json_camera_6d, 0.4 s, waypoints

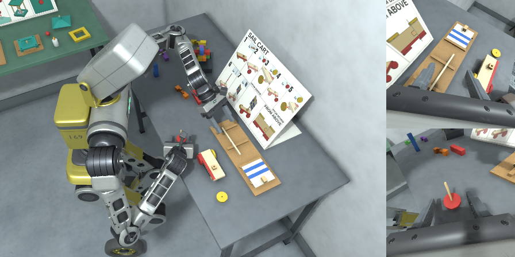R -51 43 1397, 5 -41 91, 100 5 -3, 66. L 125 -16 1333, 52 80 29, -67 60 -44, 65. Base. Camera 1186, 0 -59 -81
{"right": {"position": [-0.051, 0.043, 1.397], "rotation": [0.036, -0.910, -0.413, 0.998, 0.052, -0.028], "gripper": 0.066}, "left": {"position": [0.125, -0.016, 1.333], "rotation": [0.526, -0.029, -0.850, -0.673, 0.597, -0.437], "gripper": 0.065}, "base": [0.000, 0.000, 0.000]}

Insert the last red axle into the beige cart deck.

{"right": {"position": [-0.050, 0.042, 1.415], "rotation": [0.037, -0.910, -0.412, 0.998, 0.053, -0.028], "gripper": 0.066}, "left": {"position": [0.125, -0.016, 1.333], "rotation": [0.526, -0.029, -0.850, -0.673, 0.597, -0.437], "gripper": 0.065}, "base": [0.000, 0.000, 0.000]}
